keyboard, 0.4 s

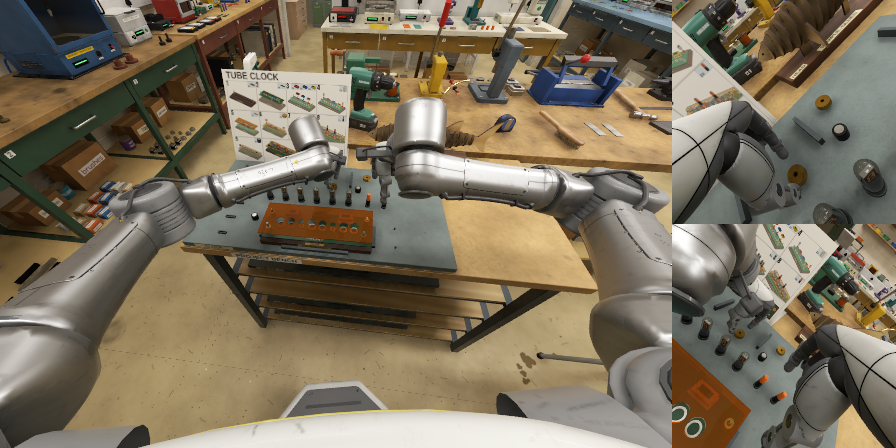R 105 393 455, 0 100 0, -6 0 100, 52, tips 11 3 134, 16 96 136, 6 47 80, -11 43 71. L -10 498 603, 0 100 0, -37 0 -93, 20, tips 14 -25 134, 17 -76 136, 7 -47 80, -11 -43 71. Base. Head -4 50. Camera 553, 0 77 64, 100 0 0

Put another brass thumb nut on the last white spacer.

R> x23 thumb 2 13 0 index 0 -13 0 L> f16
